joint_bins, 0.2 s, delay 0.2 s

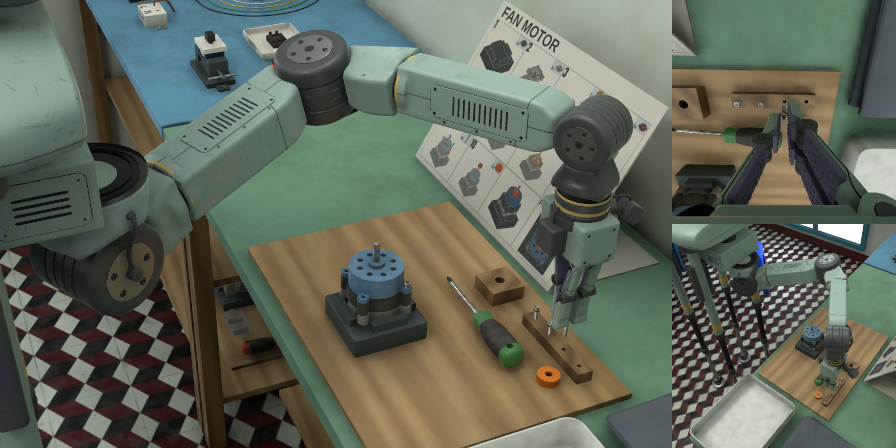R joints -29 106 88 88 75 92 -60, 757 -153 94, 0 0 -100, 1 -100 0, 8. Torso joints 601. Base. Camera 122 -944 864, 32 77 -55, 92 -38 0

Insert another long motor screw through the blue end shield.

108 134 116 153 119 130 120 0 128 128 128 128
